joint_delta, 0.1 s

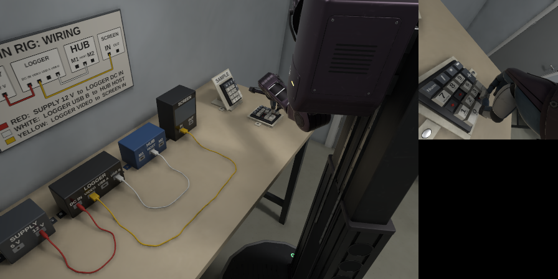R joints -13 -2 63 99 -25 -78 60, 66 -487 38, -12 7 -99, -52 -85 0, 5, tips 15 25 91, 15 49 92, 6 37 61, -8 33 54, -18 33 49. Torso joints 836. Base. Camera 228 583 730, 9 -77 -63, -99 -12 0

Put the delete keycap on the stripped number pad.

R499500498498501501503498t500501500i500498499m500500501r500500500l500500500 B500500500
